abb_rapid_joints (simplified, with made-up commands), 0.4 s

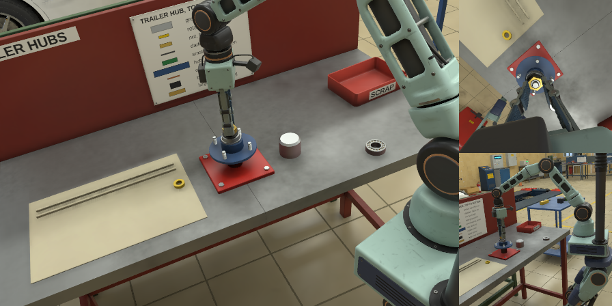R joints -1 32 14 88 -8 60 -35, 560 102 996, 0 1 -100, 78 -62 0, 31. Torso joints 358. Base. Camera -215 567 1619, 68 -39 -62, -59 -80 -13
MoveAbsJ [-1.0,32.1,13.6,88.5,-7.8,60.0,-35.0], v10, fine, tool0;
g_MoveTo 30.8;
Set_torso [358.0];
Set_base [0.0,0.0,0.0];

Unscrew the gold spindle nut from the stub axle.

MoveAbsJ [6.4,33.2,24.4,88.7,-14.8,60.8,-79.6], v150, fine, tool0;
g_MoveTo 1.4;
Set_base [0.1,0.0,0.0];
